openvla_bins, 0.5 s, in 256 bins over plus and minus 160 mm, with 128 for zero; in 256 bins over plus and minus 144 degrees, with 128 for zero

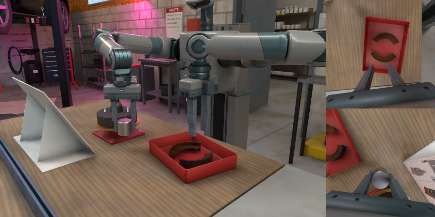R -145 74 1003, 2 96 28, -100 0 6, 54. L 112 67 835, 2 96 28, 73 -21 65, 47. Camera 437, -2 -96 -28

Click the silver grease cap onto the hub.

107 43 162 128 128 128 88 128 128 128 128 128 128 94
